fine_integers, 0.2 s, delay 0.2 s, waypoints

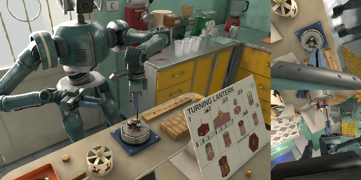R 443 -146 1013, 78 63 0, -63 78 -1, 22. L 501 -2 983, 0 1 -100, -81 58 1, 5. Base. Camera 1049 -415 1456, -69 52 -51, 60 80 1
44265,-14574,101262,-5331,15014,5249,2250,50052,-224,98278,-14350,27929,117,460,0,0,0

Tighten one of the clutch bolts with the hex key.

44311,-14701,101199,-5335,15098,5245,2250,49689,294,98078,-884,31411,84,2,77,-42,6
